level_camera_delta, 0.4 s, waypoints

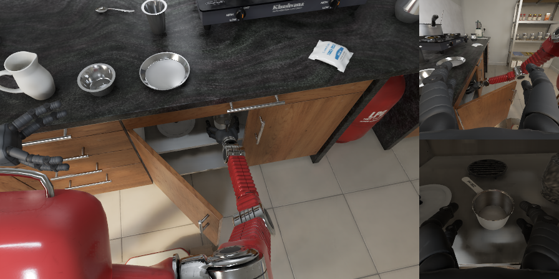R 51 1053 662, -16 45 88, 98 0 18, 110, tips 18 -63 147, 18 63 147, -18 63 147, -18 -62 147. L -347 545 312, 96 7 27, 27 1 -96, 126, tips 18 74 147, 18 -74 147, -18 -74 147, -18 74 147. Camera 1094, 0 88 48, 100 0 0

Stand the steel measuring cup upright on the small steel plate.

R507508520499500500501i500500500m500500500r500500500 L500500500500500500500
